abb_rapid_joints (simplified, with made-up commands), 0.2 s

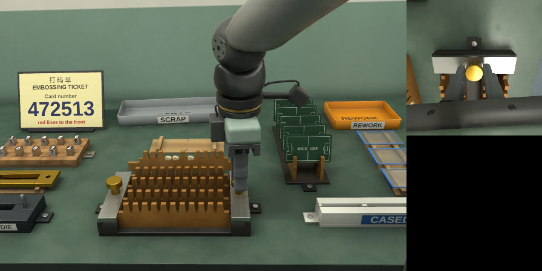R joints -46 6 -10 119 1 55 120, 355 235 865, 0 0 -100, -100 -9 0, 24. Torso joints 342. Camera -205 260 1239, 88 5 -47, 4 -100 -3
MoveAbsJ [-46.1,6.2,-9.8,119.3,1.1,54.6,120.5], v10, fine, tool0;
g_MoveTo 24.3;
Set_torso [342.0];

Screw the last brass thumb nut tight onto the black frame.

MoveAbsJ [-53.4,6.5,-17.7,119.3,2.3,54.7,146.8], v200, fine, tool0;
g_MoveTo 0.0;
